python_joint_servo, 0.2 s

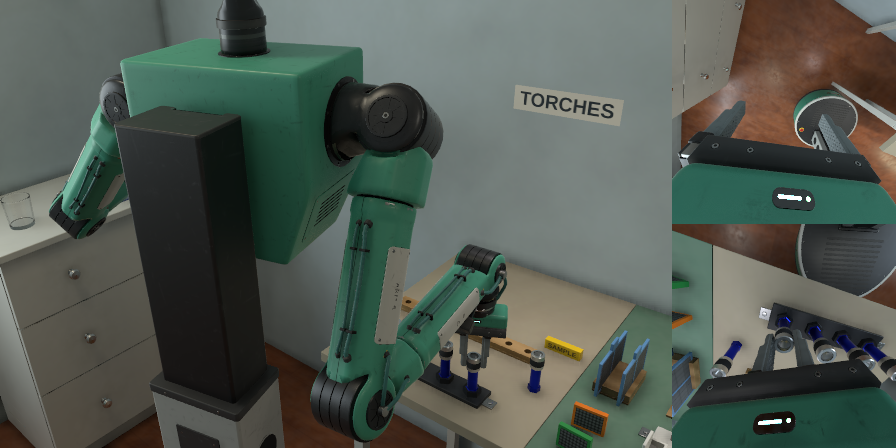R joints -33 1 18 133 10 -100 154, 228 -345 872, 1 -1 -100, -23 97 -1, 27. L joints 3 44 5 109 47 -110 10, 453 480 993, 0 0 -100, 0 -100 0, 110. Torso joints 816. Base. Camera -763 -580 1661, 79 42 -44, 45 -89 -4
right.servo_j([-0.576, 0.014, 0.307, 2.314, 0.176, -1.751, 2.695])
right.gripper.move(0.027)
left.servo_j([0.044, 0.760, 0.092, 1.911, 0.813, -1.921, 0.180])
left.gripper.move(0.110)
torso.move(0.816)
base.move(0.000, 0.000, 0.000)

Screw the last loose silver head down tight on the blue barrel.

right.servo_j([-0.573, 0.024, 0.302, 2.311, 0.188, -1.756, 2.680])
right.gripper.move(0.021)
